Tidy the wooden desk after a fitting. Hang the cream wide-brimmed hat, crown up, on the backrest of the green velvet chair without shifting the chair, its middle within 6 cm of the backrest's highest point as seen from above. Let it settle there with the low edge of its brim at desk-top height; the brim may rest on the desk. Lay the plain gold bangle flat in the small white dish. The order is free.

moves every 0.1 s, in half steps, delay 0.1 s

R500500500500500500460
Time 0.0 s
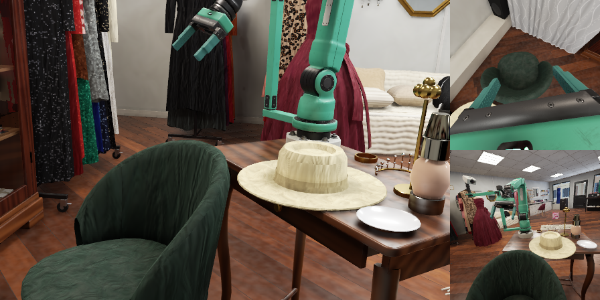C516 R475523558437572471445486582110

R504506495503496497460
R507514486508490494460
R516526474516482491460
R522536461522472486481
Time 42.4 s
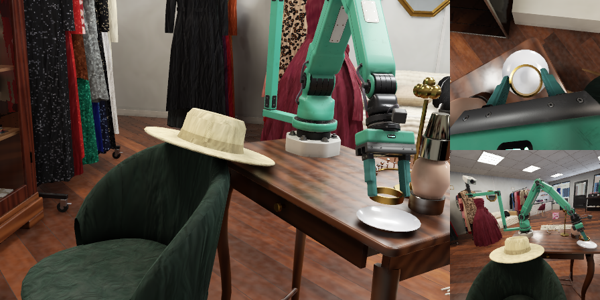C516 R586583468504589454403493478063

R503534486
R505548480
R505552480500498500500
R504546482
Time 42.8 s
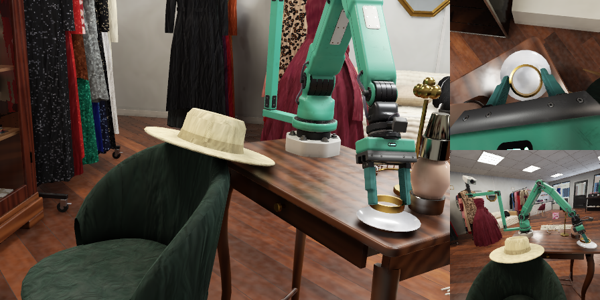C516 R587588466504589455403493478063

R503538486
R503524491
hold
hold
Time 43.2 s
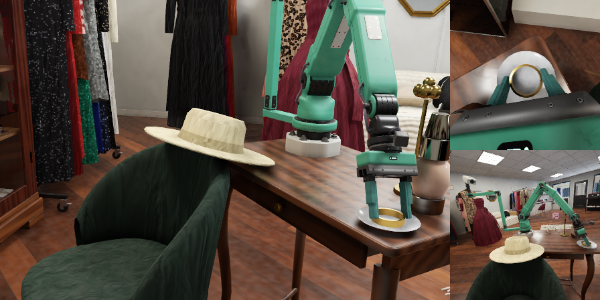C516 R587593464505589455403493477063

hold
hold
R500500500500500500510
hold
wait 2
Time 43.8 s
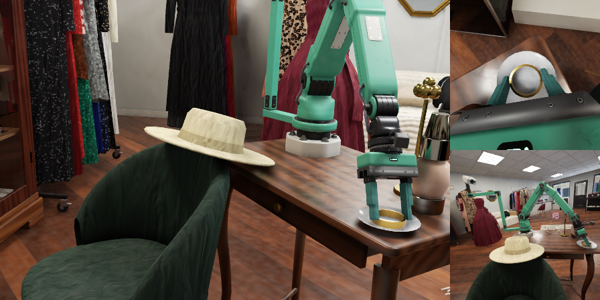C516 R587594464505589455403493477067

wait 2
R499488502
R498466506
R494440513
R488416521498502499500
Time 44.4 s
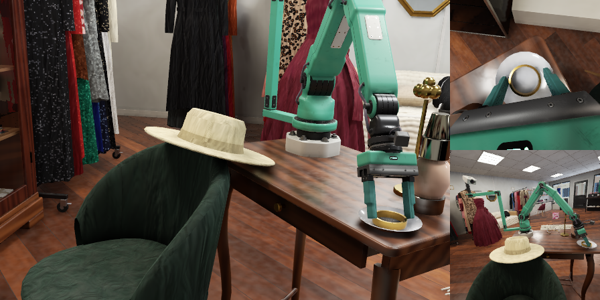C516 R587592464505589455403493477073

R481402531494504500500
R473396541490506499500
R466398548488506498500
R461402550487508500500
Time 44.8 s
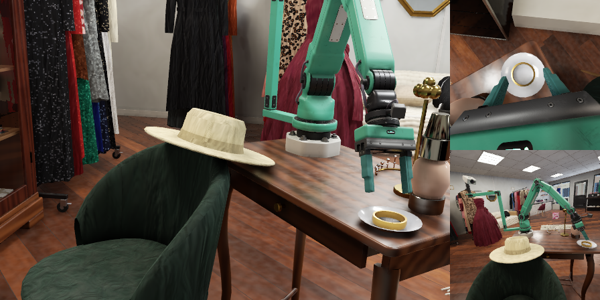C516 R585578468504588452403493479073

R465414545490506499500
R470428538492506499500
R478450526
R486470516
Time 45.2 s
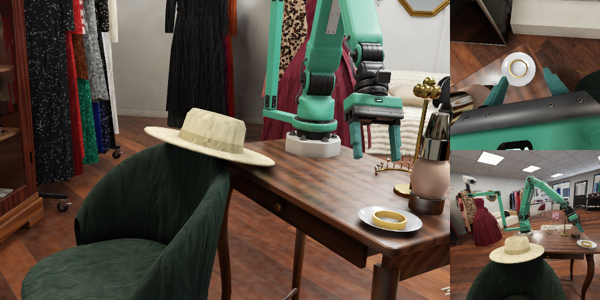C516 R580564475503585447402492483073

hold
hold
R500500500500500500500
R500500500
